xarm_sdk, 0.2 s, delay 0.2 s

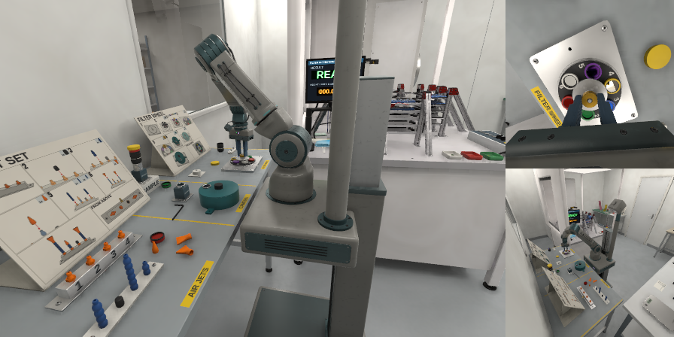R 338 -351 57, 0 -1 -100, 96 -29 0, 25. Base. Camera -35 757 420, 26 -90 -35, -96 -26 -5
arm.set_servo_cartesian([337.8, -350.6, 57.1, 179.9, 0.6, 73.2])
arm.set_gripper_position(196)
base.move(0.0, 0.0, 0.0)

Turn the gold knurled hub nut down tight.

arm.set_servo_cartesian([338.1, -350.9, 57.1, 179.9, 0.7, 64.6])
arm.set_gripper_position(4)
